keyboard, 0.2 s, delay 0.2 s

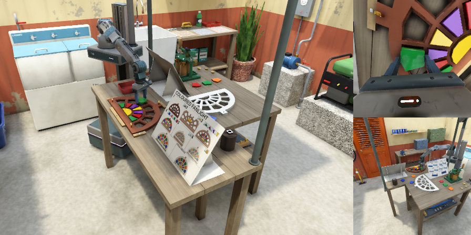R -213 823 1540, -1 100 0, -57 -1 -82, 66. Base. Camera 870, 1 53 85, 100 -3 0

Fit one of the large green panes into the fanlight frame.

> f5 x11
